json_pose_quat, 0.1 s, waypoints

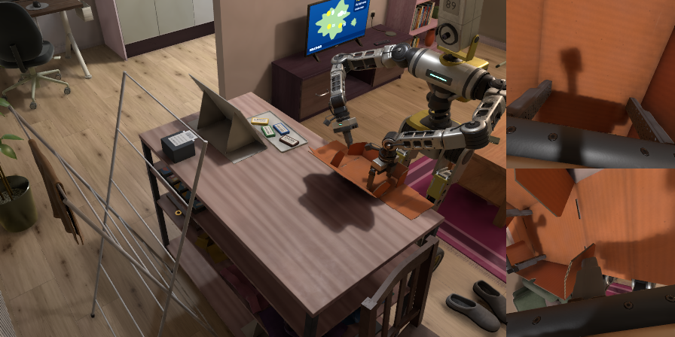R 392 -167 909, 11 59 -80, 4 -80 -59, 0. L 441 43 875, 0 -8 -100, -100 4 0, 110. Base. Camera 1688 813 2058, -47 -62 -63, -79 61 -1
{"right": {"position": [0.392, -0.167, 0.909], "rotation": [0.313, -0.948, 0.000, -0.058], "gripper": 0.000}, "left": {"position": [0.441, 0.043, 0.875], "rotation": [0.027, 0.693, -0.720, 0.027], "gripper": 0.110}, "base": [0.000, 0.000, 0.000]}

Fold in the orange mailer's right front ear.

{"right": {"position": [0.406, -0.127, 0.912], "rotation": [0.247, -0.969, 0.014, -0.024]}, "left": {"position": [0.440, 0.042, 0.863], "rotation": [0.030, 0.696, -0.717, 0.031]}}
